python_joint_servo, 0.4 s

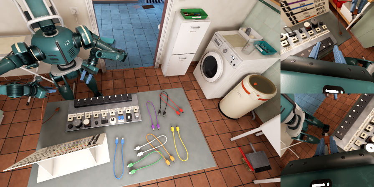R joints 107 59 -94 105 -40 84 -63, 375 -159 242, -30 58 -75, 92 37 -9, 17. L joints 55 40 -39 131 -101 79 8, 389 42 219, 28 -70 -66, -93 -38 1, 43. Torso joints 390. Base. Camera 1089 -37 968, -43 37 -82, 59 81 6
right.servo_j([1.869, 1.024, -1.645, 1.835, -0.700, 1.458, -1.096])
right.gripper.move(0.017)
left.servo_j([0.965, 0.698, -0.673, 2.288, -1.766, 1.371, 0.148])
left.gripper.move(0.043)
torso.move(0.390)
base.move(0.000, 0.000, 0.000)

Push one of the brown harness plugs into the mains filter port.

right.servo_j([2.184, 1.017, -1.581, 1.906, -0.714, 1.429, -0.545])
right.gripper.move(0.000)
left.servo_j([0.772, 0.526, -0.862, 2.311, -1.987, 1.151, 0.009])
